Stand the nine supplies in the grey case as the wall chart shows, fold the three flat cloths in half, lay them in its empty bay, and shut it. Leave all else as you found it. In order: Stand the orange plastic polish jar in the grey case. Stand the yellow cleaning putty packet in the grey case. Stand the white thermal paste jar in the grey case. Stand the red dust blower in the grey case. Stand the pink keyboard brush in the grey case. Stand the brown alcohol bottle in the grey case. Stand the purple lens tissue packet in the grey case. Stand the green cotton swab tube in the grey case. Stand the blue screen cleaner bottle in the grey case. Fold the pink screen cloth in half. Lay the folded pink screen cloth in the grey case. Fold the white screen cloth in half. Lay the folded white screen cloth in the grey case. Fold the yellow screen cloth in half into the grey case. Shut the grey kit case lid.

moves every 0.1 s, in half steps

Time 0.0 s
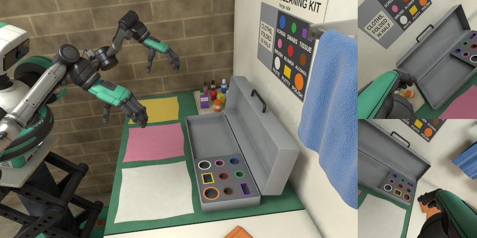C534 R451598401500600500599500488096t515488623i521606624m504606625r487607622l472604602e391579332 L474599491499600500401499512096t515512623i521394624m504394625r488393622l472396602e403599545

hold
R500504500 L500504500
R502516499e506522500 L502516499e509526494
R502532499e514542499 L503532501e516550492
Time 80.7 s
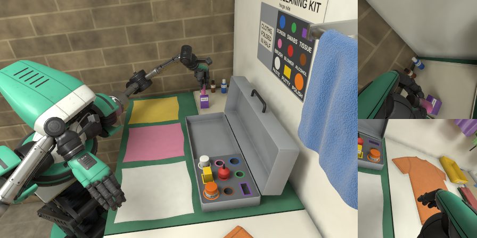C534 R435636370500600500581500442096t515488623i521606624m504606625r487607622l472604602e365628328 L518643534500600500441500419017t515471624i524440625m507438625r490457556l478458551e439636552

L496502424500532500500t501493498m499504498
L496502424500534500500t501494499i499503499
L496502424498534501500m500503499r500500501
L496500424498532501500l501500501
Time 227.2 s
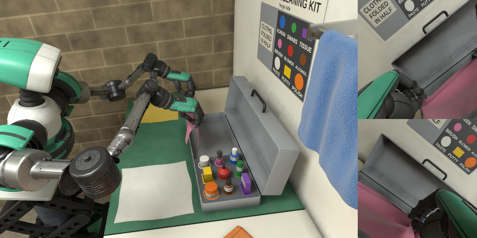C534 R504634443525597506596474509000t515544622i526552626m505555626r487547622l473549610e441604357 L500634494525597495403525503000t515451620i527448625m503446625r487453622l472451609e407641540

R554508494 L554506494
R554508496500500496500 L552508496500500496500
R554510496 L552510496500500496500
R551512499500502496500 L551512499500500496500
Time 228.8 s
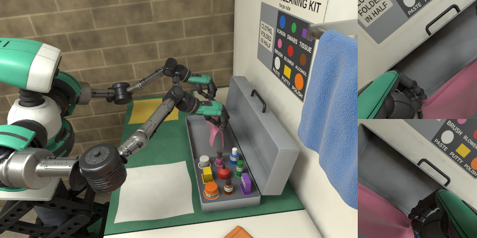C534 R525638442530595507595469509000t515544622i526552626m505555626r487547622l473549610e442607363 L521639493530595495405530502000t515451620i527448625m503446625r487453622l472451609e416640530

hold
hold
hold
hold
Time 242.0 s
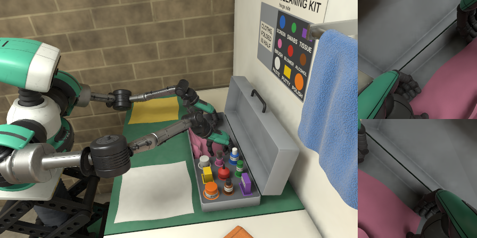C534 R524674444499600502598500520040t515519624i521574626m504574625r488575621l473577609e444609376 L517674492497600497400498505040t515481624i521426625m504426625r488425621l472423609e417646523

R502506499l497499500 Lm499499500
R502508499
Li500499501
hold
R501508497501502502500 L500510500
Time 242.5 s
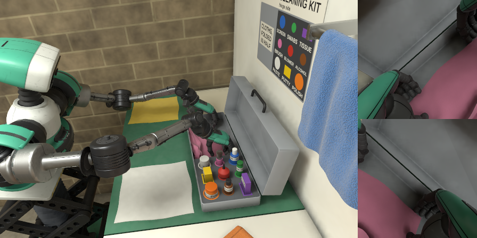C534 R524674444499600502598501520040t515519624i521574626m504574625r488575621l473577609e444609377 L517674492498600497400498505040t515481624i521426626m503425625r488425621l472423609e417646523

Li499499500
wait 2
R502500499l497499501 Li500499500
R501500502
R501500504
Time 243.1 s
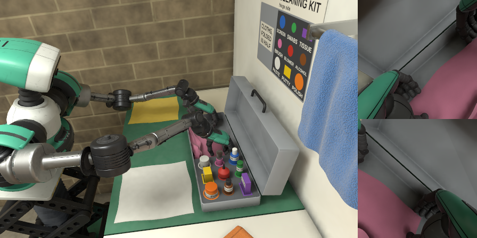C534 R524674444499600502598501519040t515519624i521574626m504574625r488575621l472577610e444609377 L517674492497600497400498505040t515481624i521426625m503425625r488425621l472423609e417646523

R500502506
R500500506
Rl498499500
Lt501499500i501498501
hold
Rl501500500
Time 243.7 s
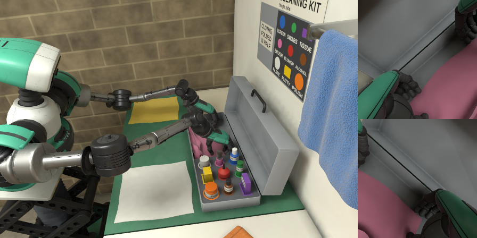C534 R524674445498600502598501519040t515519624i521574626m504574625r488575621l470576610e444609378 L517674492498600497400498505040t515481624i521426626m503425625r488425621l472423609e417646523

Lm501500500
R503502501l502501500 Li500499500
hold
hold
Lt501499500
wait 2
R501502502 Lm499500500
R501506502 Li500499499
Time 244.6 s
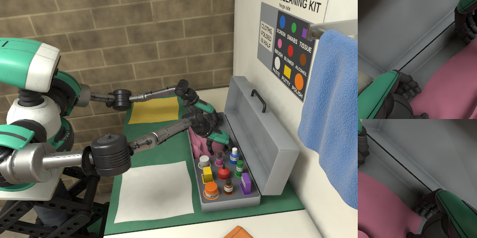C534 R524674445498600502598501519040t515519624i521574626m504574625r488575621l472577610e444609378 L517674492497600497400498505040t515481624i521425626m504425625r488425621l472423609e417646523

R500510500
R500512500t500501500 L500512500
Li500501500
Lm501500500
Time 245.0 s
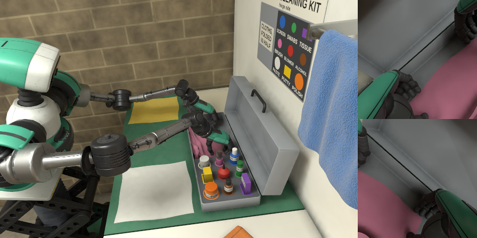C534 R524674446498600503598501519040t515519624i521574626m504574625r488575621l472577610e444610378 L517674492497600497400498505040t515480624i521425625m503425625r488425621l472423609e417646523

hold
R502512499
Rt501500501
hold
Lt501500501
Rt501500500
Lm500501501
hold
L500514500m499500500
L500514500
hold
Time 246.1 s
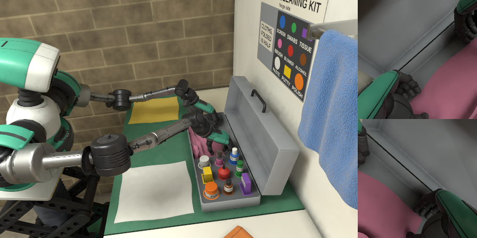C534 R524674445498600503598501519040t515519624i521574626m504574625r488575621l472577610e444610378 L517674492497600498400497505039t515480625i521426625m504426625r488425621l472423609e417646523

Lt502501500
R503512501499500503500 L501512502499500503500
Lm501500500
R503512501499500503500 L502512499501500504500t502501500
R500512500500500504500 L502512499501500504500
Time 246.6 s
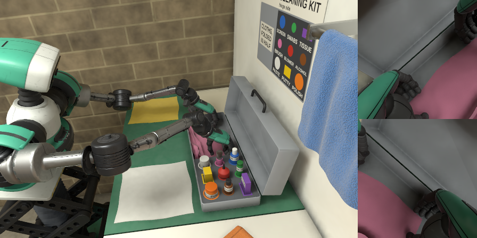C534 R525674445497600502598503519040t515519624i521574625m504574625r488575621l472577610e444610379 L517674492496600498400496505039t515480625i521426625m504426625r488425621l472423609e417646523

Ri500501500m500501501 L502512499500500504500
R501512502500500504500 L500512500t501501500i500500501
Rm500502501
hold
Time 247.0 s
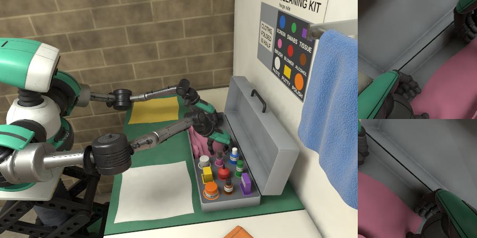C534 R525674445495600502598504519039t515519625i521573625m504573625r488575621l472577610e444610380 L517674492495600497400495505040t516481625i521426625m504426625r488425621l472423609e418646523

Ri500502500 L500514500t500500499i500499500m500498501
hold
Rt499500500m500503502
Ri500502501 Lt499500500
Rm500504502
Li500498500m499497501
R500514500t500506500i500495500m500496501r500496500l501496500 Lt500496501i500504501m500504501r500505500l500505500
R500514500498500501500 Li500504500
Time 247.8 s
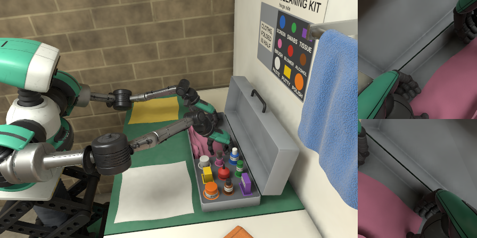C534 R525674446496600502598504519038t515521625i521574626m504573625r488574621l472576610e444610380 L517674492495600497400496505039t515481624i521427625m504427625r488426621l472425609e418646523

Rt500505500i500494500m500495500r500496500 L498514501t500496500i500505500m500505500r500505500l500505500
R496512500t500505500i500494500m500495500r500496500l500496500 Lt500495500i500506500m500505500r500505500l500505500
Rt500505500i500494500m500495500r500496500 L498512501501500502500t500495500i500505500m500505500r500505500l500505500
Rt500505500i500493500m500495500r500496500l500496500 Lt500495500i500505500m500505500r500505500l500505500
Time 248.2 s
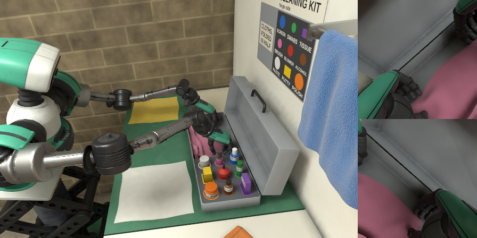C534 R525674446496600502598503519025t515527625i521569626m504566625r488568621l473571610e444610380 L517674492496600497400496505028t515476625i521433626m504433625r488433621l472432609e418646523

Rt500505500i500492500m500495500r500496500l500495500 Lt500494500i500506500m500505500r500505500l500505500
Rt500505500i500492500m500494500r500496500l500495500 Li500505500m500505500r500505500l501505500
Rt500505500i500491499m500494500r500496500l500494500 Lt500494500i500506500m500505500r500505500l501506500
Rt500505500i500490499m500494500r500496500l500494500 Lt500493500i500506500m500505500r500505500l500505500
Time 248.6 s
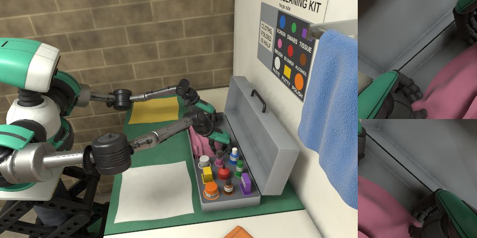C534 R525674446496600502598503519015t515532625i521563627m504561626r488564621l473566610e444610380 L517674492495600497400495505020t515473625i521438626m504439625r488439621l472437609e418646523

Rt500506500i500491499m500494500r500496500l500494500 Lt500492499i500506500m500505500r500505500l500505500
Rt500506499i500493499m500494499r500496500l500494500 L501512502t500498499i500507499m500505500r500505500l500505500
R502512499501500502500t500502499i500493499m500493499r500496500l500494499 Li500507499m500505500r500505500l500505500
Ri500494499m500493499r500496500l500494499 Li500507499m500506499r500505500l500505500
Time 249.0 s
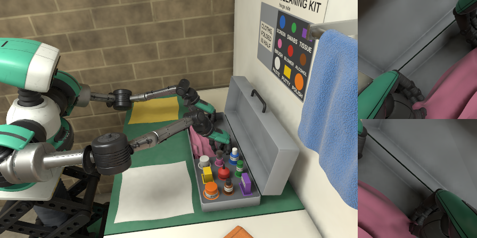C534 R525674446496600502598504519004t515535625i521553626m504555626r488558621l473557609e444610380 L517674492495600497400495505011t515471625i521446626m504445626r488446622l472445609e418646523

Ri500494498r500496500l500495500 Lm500506500r500505500l500506500
Rm501494499r500496500l500496500 Li500506499m500506500r500505500
Rt501515495i499493497m501497498r500492500l499496500 Lm500506500
Rt503528489i498487494m501494496 Lt501485497i499507498m500504498
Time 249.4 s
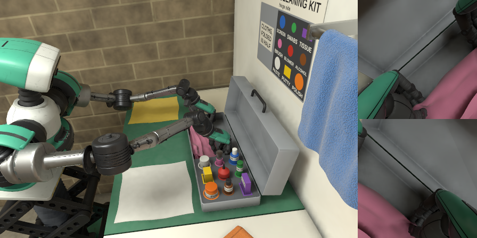C534 R525674446496600502598504519002t515534625i521550625m504550626r488552622l473551609e444610380 L517674492495600498400495505006t515472625i521451625m504451626r488452622l472451609e418646523

Rt504536483i498482491m501492494r500495500 L498512501t502472491i498512495m501506496
Rt504533484m500491495 Lt504463484i498518491m501509494
hold
hold
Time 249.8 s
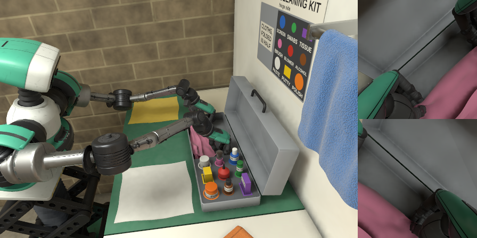C534 R525674446496600502598504519000t514537624i520550625m503551625r488547622l473549609e444610380 L517674492495600497400495505000t516466624i520451625m502452625r488453622l472451609e418646523

Lt503466485i499519491
Ri499481491 Lm503509496
Li498520490
Rt505532484 L501512502t503465484m502511495
